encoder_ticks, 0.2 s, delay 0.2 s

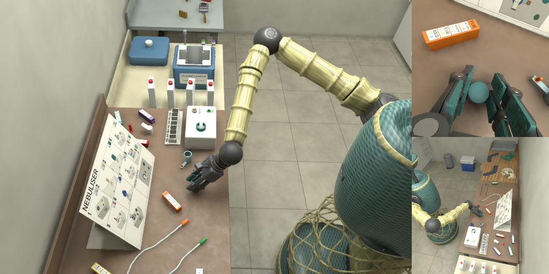R joints 109 23 61 115 57 58 93, 742 68 34, 57 14 -81, 23 -97 -1, 31. Torso joints 557. Base. Camera 574 826 1192, 11 -65 -75, -98 -19 2
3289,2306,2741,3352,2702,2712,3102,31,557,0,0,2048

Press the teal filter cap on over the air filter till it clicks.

3296,2307,2744,3353,2711,2714,3100,21,558,0,0,2048
